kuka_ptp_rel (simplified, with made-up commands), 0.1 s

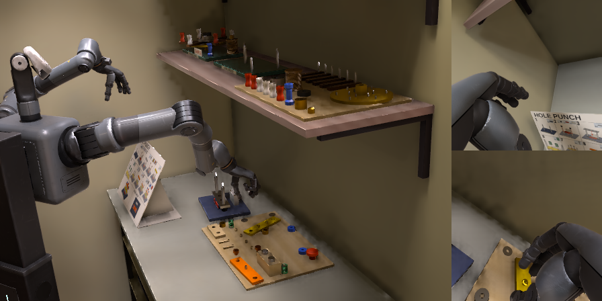R joints 86 83 -123 103 43 -47 113, 587 -452 947, 0 -1 -100, 71 -70 0, 30, tips 17 23 123, 26 70 125, 6 70 124, -13 40 66. L joints 82 58 -44 116 71 -102 69, 555 87 1316, 0 0 -100, -100 0 0, 96, tips 17 13 122, 29 -106 123, 6 -107 125, -18 -107 121. Torso joints 740. Base. Camera -1045 -1360 1779, 81 49 -33, 49 -87 -7

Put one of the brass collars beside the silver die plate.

R: PTP_REL {A1 -2.10, A2 1.93, A3 -0.21, A4 -1.08, A5 -2.39, A6 3.77, A7 -0.47}
R: GRIP(30.4)
L: PTP_REL {A1 0.07, A2 -0.06, A3 -0.02, A4 0.03, A5 0.00, A6 -0.07, A7 0.08}
